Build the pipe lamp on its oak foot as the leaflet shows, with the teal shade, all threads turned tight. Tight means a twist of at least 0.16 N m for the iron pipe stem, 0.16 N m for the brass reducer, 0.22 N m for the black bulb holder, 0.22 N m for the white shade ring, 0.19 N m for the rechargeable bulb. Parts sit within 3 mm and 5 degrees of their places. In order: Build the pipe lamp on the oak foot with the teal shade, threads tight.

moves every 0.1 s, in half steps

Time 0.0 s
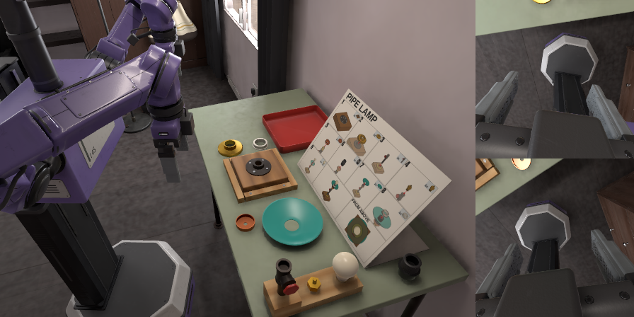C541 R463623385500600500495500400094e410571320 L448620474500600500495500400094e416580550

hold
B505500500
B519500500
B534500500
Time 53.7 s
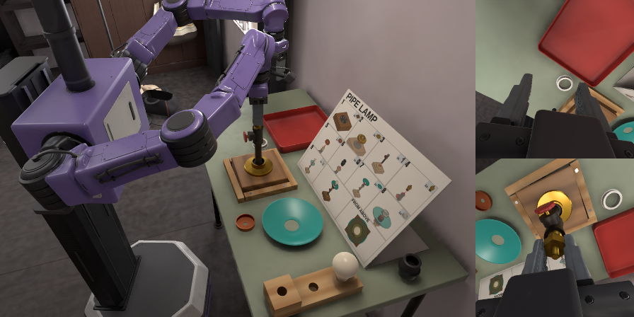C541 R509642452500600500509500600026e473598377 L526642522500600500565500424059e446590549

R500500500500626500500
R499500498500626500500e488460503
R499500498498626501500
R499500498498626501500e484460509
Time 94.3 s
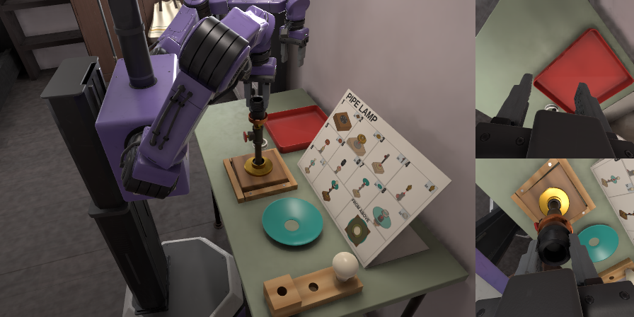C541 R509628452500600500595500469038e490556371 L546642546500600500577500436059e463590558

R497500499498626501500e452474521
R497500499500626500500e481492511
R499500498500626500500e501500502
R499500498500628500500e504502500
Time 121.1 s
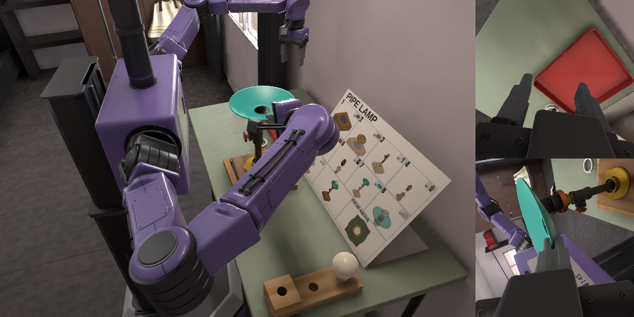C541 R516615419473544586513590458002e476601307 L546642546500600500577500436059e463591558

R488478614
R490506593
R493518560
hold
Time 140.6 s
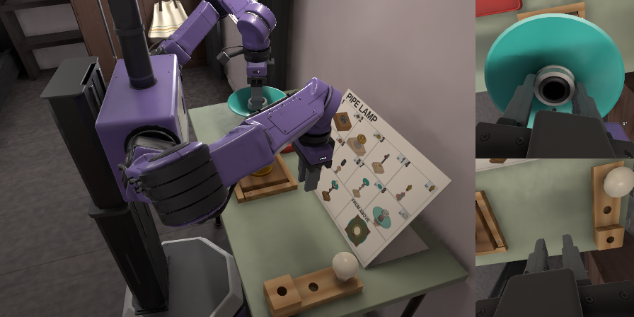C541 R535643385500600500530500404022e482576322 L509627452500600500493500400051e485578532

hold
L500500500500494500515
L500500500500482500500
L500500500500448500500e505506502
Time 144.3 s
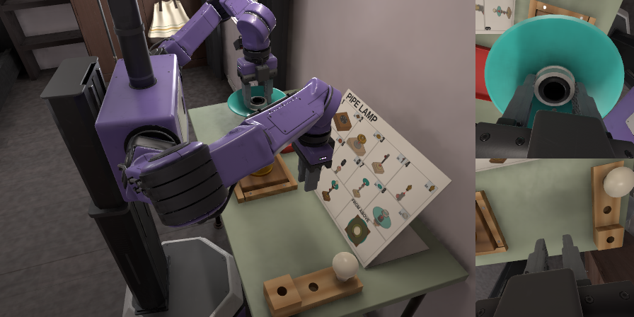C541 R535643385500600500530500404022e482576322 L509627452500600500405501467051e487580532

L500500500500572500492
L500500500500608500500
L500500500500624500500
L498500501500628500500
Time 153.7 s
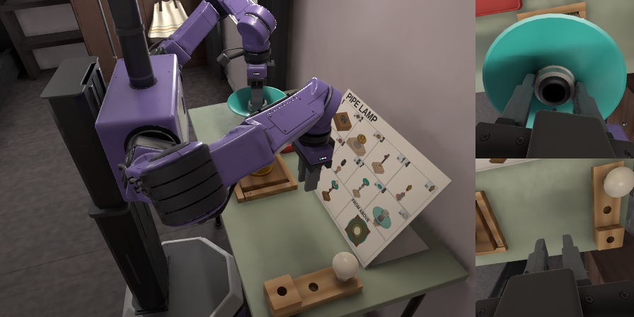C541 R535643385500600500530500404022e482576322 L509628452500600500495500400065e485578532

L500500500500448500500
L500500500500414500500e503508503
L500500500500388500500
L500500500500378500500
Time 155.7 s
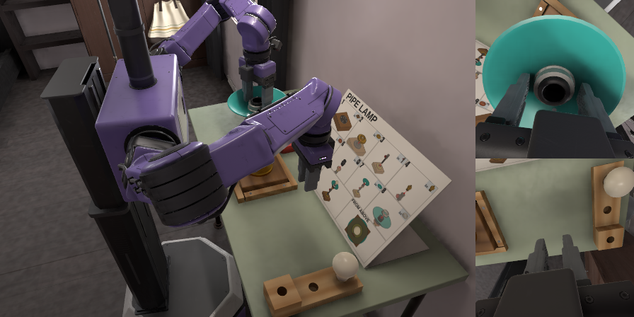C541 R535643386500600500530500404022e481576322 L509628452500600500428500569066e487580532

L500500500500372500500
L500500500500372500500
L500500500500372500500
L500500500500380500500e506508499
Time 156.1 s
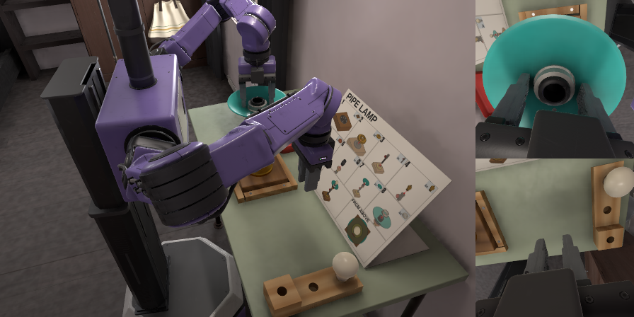C541 R535643385500600500530500404022e481576322 L509628452501600500400501491066e487581532

L500500500500420500500
L500500500500464500500
hold
hold
hold
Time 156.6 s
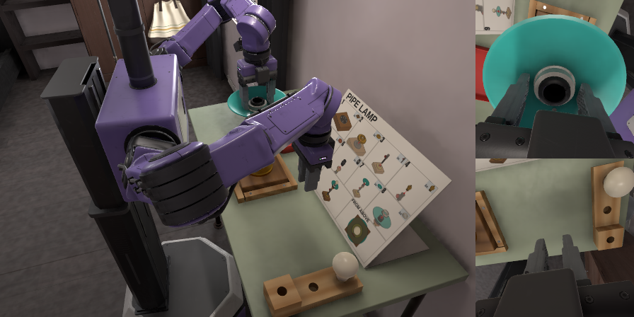C541 R535643385500600500530500404022e482576322 L509628452501600500406501466066e487581532

L498500501500500500460
L500500500500500500460
L500500500501500502460
L500500500501500502490
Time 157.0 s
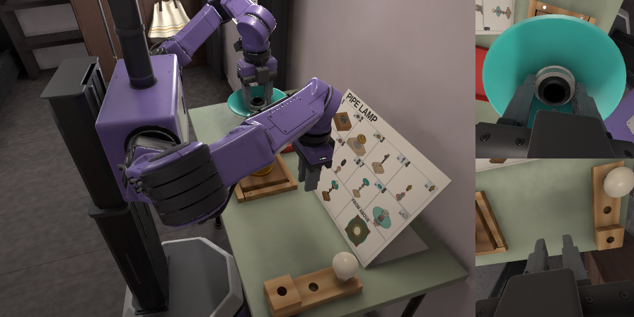C541 R535643385500600500530500404022e482576322 L509628452500600500406500466051e488581532

L498500501500526500490
L498500501498572501490
L500500500498612501500
L500500500500628500500
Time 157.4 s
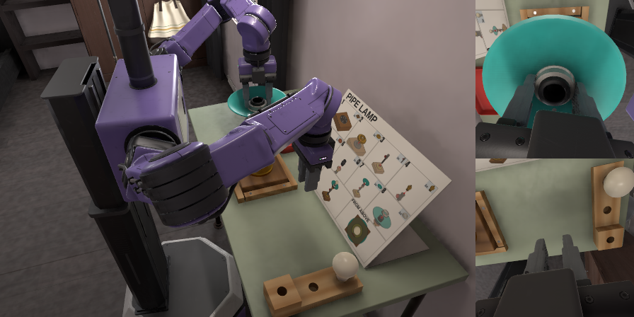C541 R535643385500600500530500404022e482576322 L509628452500600500400500506051e487581532

L498500501500632500500
L498500501500632500500
L498500501500632500500
L500500500500632500500
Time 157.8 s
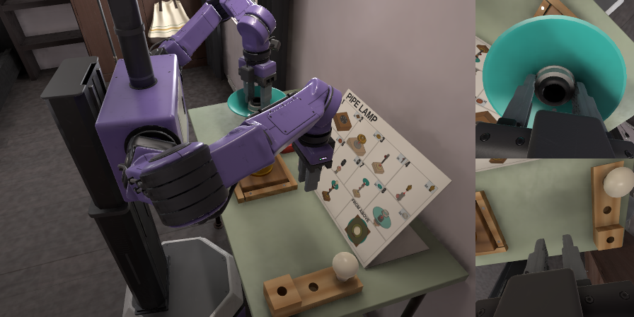C541 R535643385500600500530500404022e482576322 L509628452500600500441500580051e487580533

L500500500500632500500
L500500500500632500500
L498500501500632500500
L498500501500632500500
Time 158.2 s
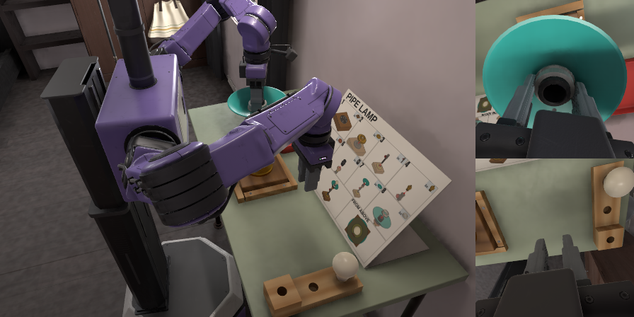C541 R535643385500600500530500404022e482576322 L509628452500600500524500597051e486580532

L498500501500632500500
L500500500500632500500
L500500500500632500500
L500500500500632500500
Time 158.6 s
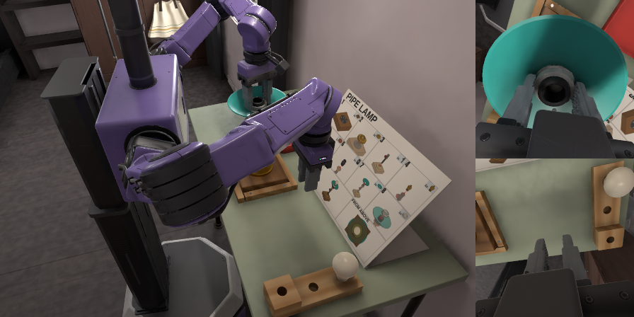C541 R535643385500600500530500404022e482576322 L509628452500600500590500543051e486579532

L500500500500632500500
L500500500500632500500
L500500500500632500500
L500500500500632500500
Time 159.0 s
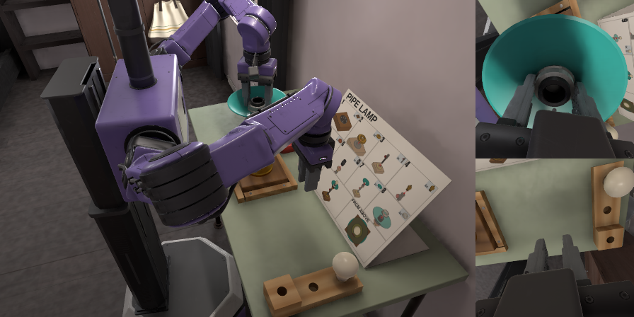C541 R535643385500600500530500404022e482576322 L509629452500600500591500458051e486579532

L500500500498616501500
L500500500498588501500
L500500500500566500500
L500500500500558500500
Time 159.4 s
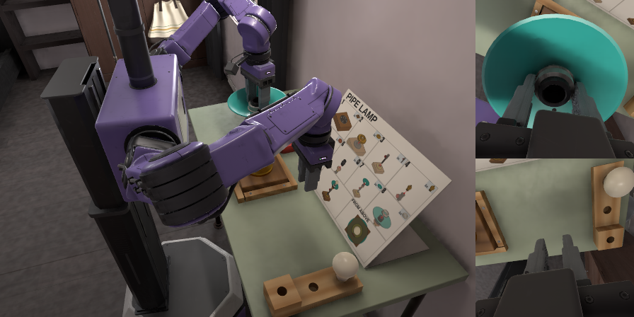C541 R535643385500600500530500404022e482576322 L509629452500600500548500412051e486579532

L500500500500556500500
L500500500500554500500
L500500500500554500500
L498500501500556500500
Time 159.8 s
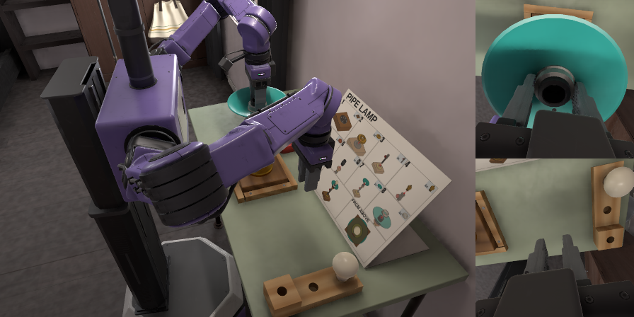C541 R535643385500600500530500404022e482576322 L509629452500600500514500401051e485578532

L498500501500546500500
L498500501500528500500
L500500500500514500500
hold
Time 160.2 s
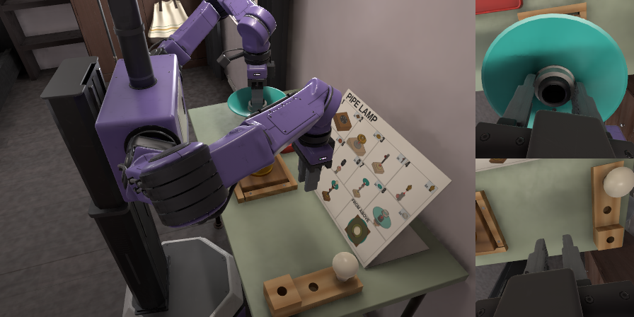C541 R535643385500600500530500404022e482576322 L509629452500600500496500400050e485578532

hold
R500500500500500500540 L500500500500506500515
R500500500500500500540
R500500500500500500540
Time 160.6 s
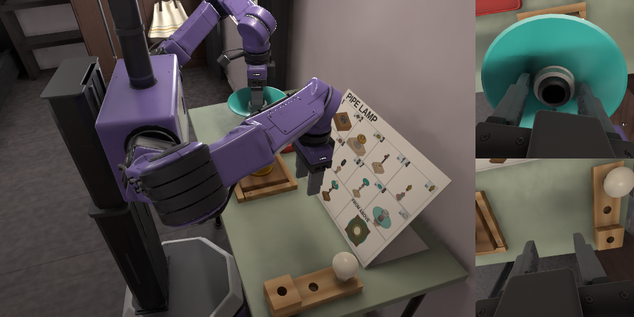C541 R535643385500600500530500404062e482576322 L509629452500600500494500400065e485578532

R500500500500500500518
hold
hold
R502500499500496500500 L500498500
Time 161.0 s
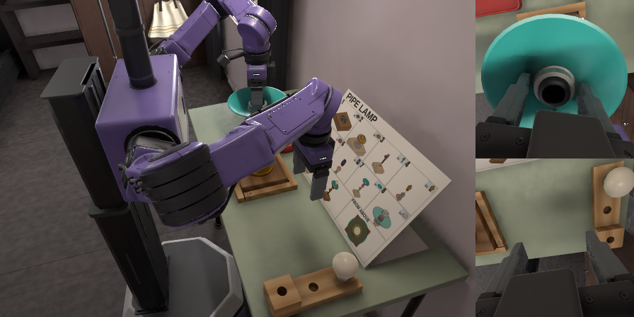C541 R535643385500600500530500405080e482576322 L509629452500600500493500400065e485578532

R505506491500474500500 L498488501500498500500
R511512480500446500500 L499472503500494500500
R521520467500416500500 L504444509500486500500
R529526457500396500500e513560468 L513420520500478500500
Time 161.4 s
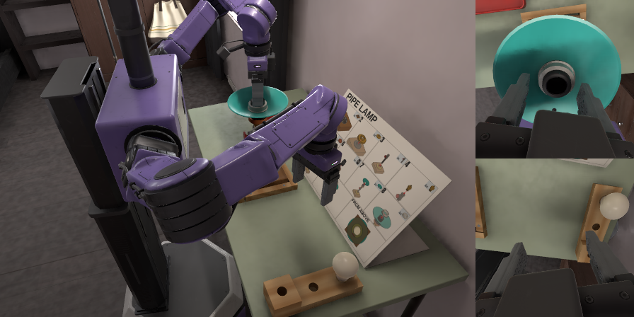C541 R538645381500600500565500424080e483581319 L510621453500600500499500400065e484576532

R534532448500384500500e512568467 L524420546500472500500
R538536440500380500500e506568469 L538440573500470500500
R539540440499380498500 L552472602500468500500
R539540440499380498500 L559500618500468500500
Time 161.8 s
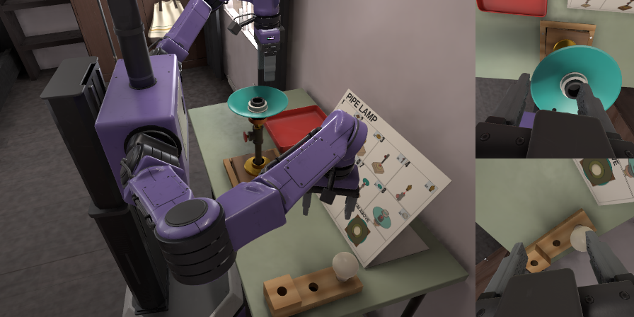C541 R545652370500600500600500493080e484593313 L518611468500600499519499402065e477574537

R539540440499380498500 L563524625500468500500
R539542440500380500500 L563538625503468501500
R535540446499380498500 L564548623503468501500
R531538452499384498500 L562554619502468499500
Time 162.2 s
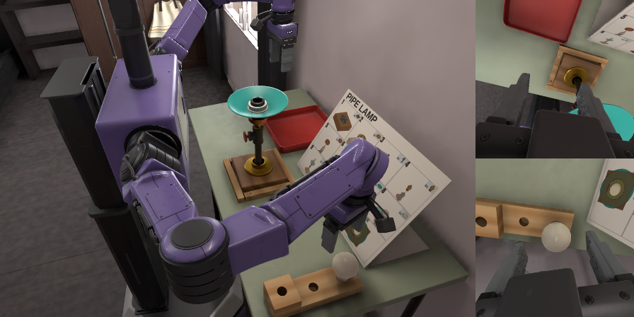C541 R552660359499600500575500567080e484601311 L530618491500600499539499408065e471580547

R523530466499400498500 L561558617502470499500
R515526478500420500500e503522497 L558558614502470499500e493540529
R508514488499452498500 L549550599502474499500
L537538576502480499500
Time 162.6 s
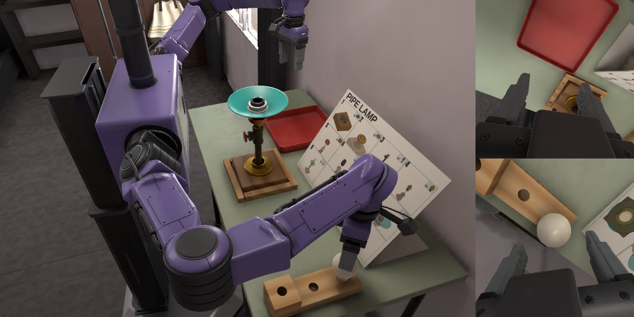C541 R555665354500600500537500593080e484605310 L540628511500600499556499417065e469587553

L521520543502488499500
hold
L502502504
hold
hold
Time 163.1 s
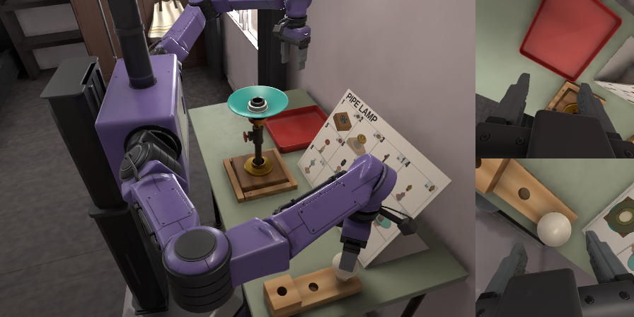C541 R555664354500600500537500593080e484605310 L542630515500600500559500419065e469588554

hold
R500520500
R501542497
R499558498
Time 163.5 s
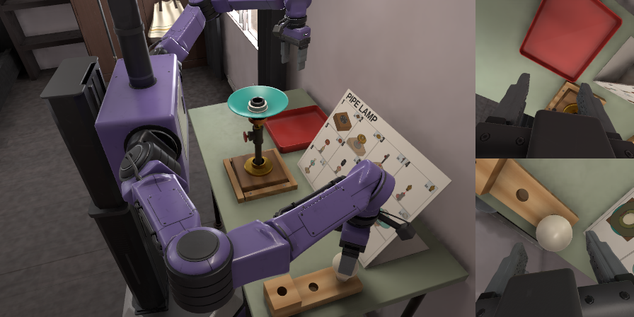C541 R555669354500600500537500593080e484606310 L542630515500600500559500419065e469588554

R499558498
R499556498
R500548500
R500530500
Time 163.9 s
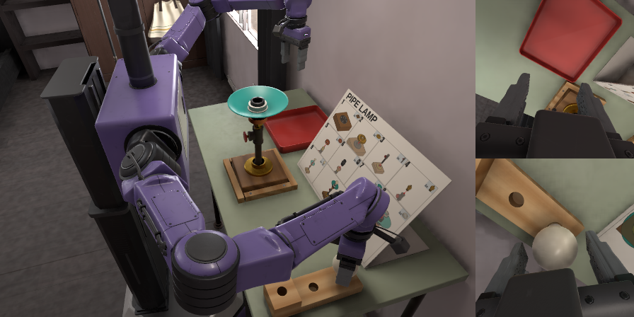C541 R555680354500600500537500593080e486608310 L542630515500600500559500419065e469588554

hold
hold
hold
R500500500500500500471
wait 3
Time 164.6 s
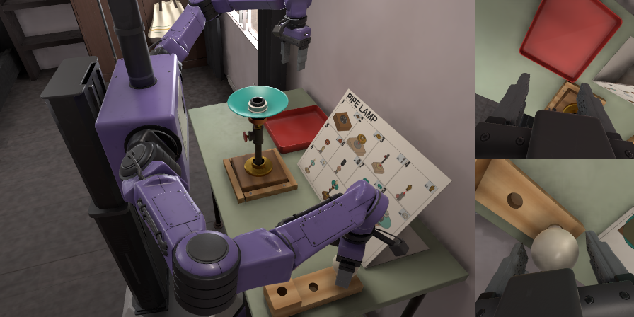C541 R555680354500600500537500593080e486608310 L542630515500600500559500419065e469588554

hold
hold
hold
hold
R500496500500500500493
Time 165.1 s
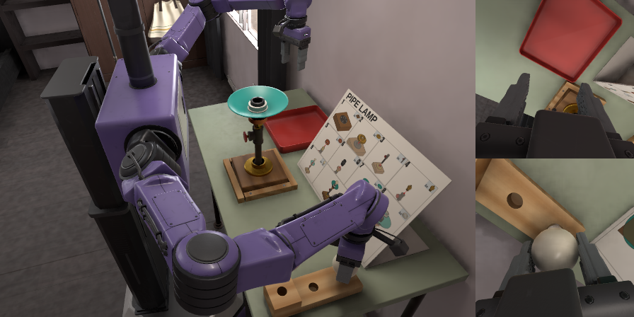C541 R555680354500600500537500593056e486608310 L542630515500600500559500419065e469588554

R500484500500500500504
R500468500
R500454500
R497442503500498500500
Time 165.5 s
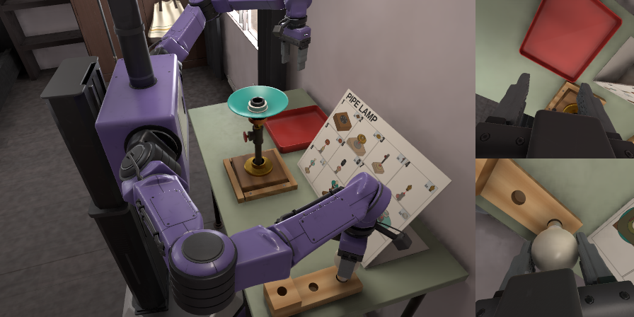C541 R555674354500600500537500593056e485607310 L542630515500600500559500419065e469588554

R492422517500486500500
R485404535500472500500
R474392557501448502500
R464392574499430503500e513466516
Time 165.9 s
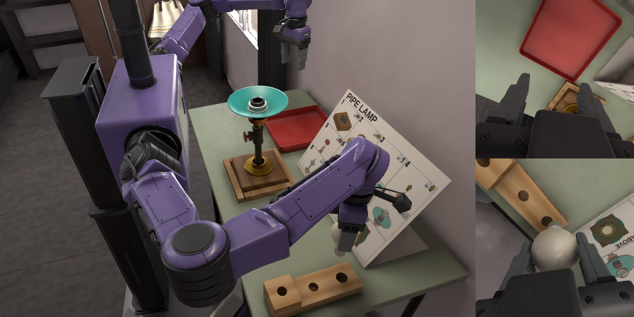C541 R552656361500600500514500599056e484603310 L542630515500600500559500419065e469588554

R459396587499418503500
R456402595501414502500 L500500500
R456406600501414502500
R453410603500414500500
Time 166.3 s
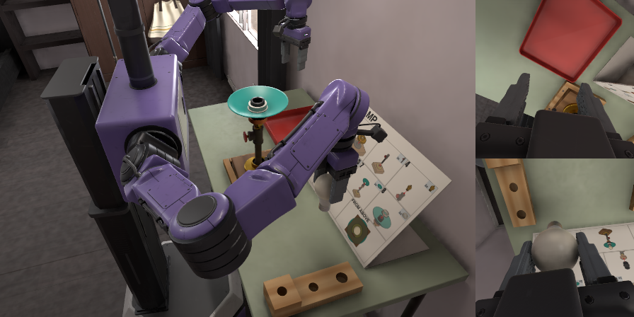C541 R544637379500600500459500591056e488594316 L542630515500600500559500419065e469588554

R450414606500414500500
R449418609501414502500e534450555
R449422609501414502500e537452560
R450424611501414502500e538454569
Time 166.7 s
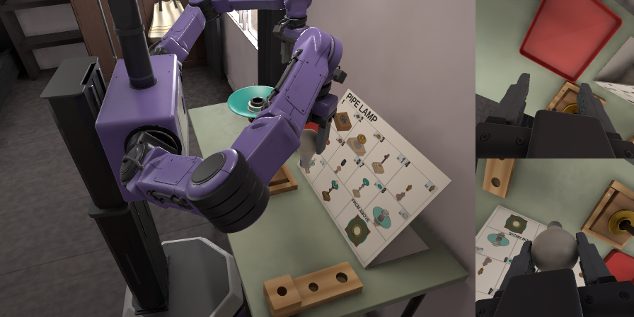C541 R534622400500600499416501555056e495584326 L542630515500600500559500419065e469588554

R449428613501414502500
R446432617503414501500
R445436620503414501500
R443442620503414501500
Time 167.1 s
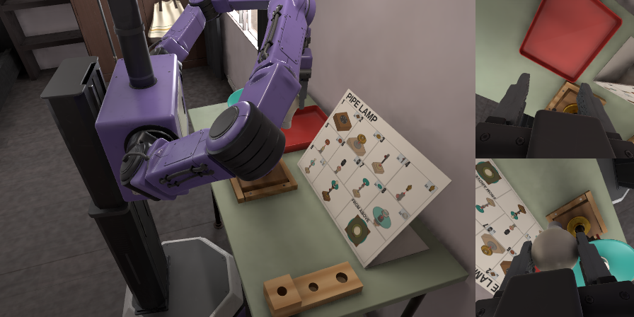C541 R524608422500600500400500501056e501575341 L542630515500600500559500419065e469588554

R442452623501414502500
R445466620501418502500e533490608
R453488603501434502500e539514596
R464506579503452501500e536526574
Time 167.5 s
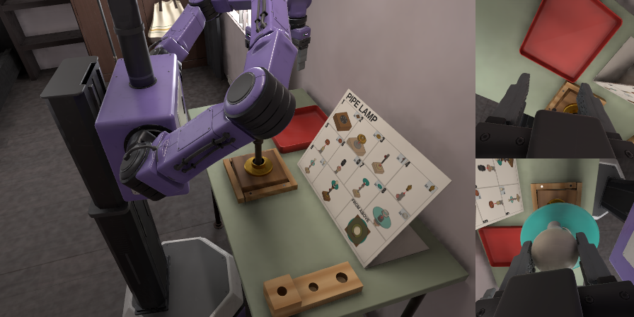C541 R514603443500600499411499454056e507572361 L542630515500600500559500419065e469588554

R478510544503474501500e523522543
hold
hold
hold
